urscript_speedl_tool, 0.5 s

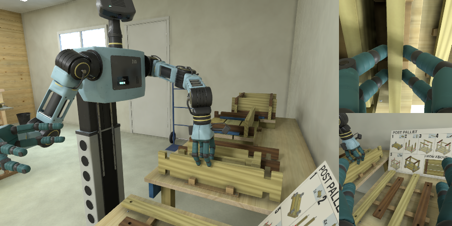R -286 157 430, 100 7 -2, -3 12 -99, 112, tips 19 -66 131, 19 66 131, -19 66 131, -19 -66 131. L 118 307 658, 8 100 -5, -45 -1 -89, 12, tips 19 14 131, 19 -15 131, -19 -15 131, -19 14 131. Base. Camera 399, 0 20 98, 100 1 0

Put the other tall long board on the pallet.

speedl(in_tool([0.000, 0.000, 0.000, 0.00, 0.00, 0.00]), a=5) # right
rq_move(0) # right
set_thumb([0.000, 0.000, 0.000]) # right
set_index([0.000, 0.000, 0.000]) # right
set_middle([0.000, 0.000, 0.000]) # right
set_ring([0.000, 0.000, 0.000]) # right
speedl(in_tool([0.009, 0.001, -0.087, 0.00, 0.00, 0.00]), a=5) # left
rq_move(254) # left
set_thumb([0.000, -0.014, -0.010]) # left
set_index([0.000, 0.018, -0.020]) # left
set_middle([0.000, 0.019, -0.020]) # left
set_ring([0.000, -0.019, -0.020]) # left
set_base([0.000, 0.000, 0.000])
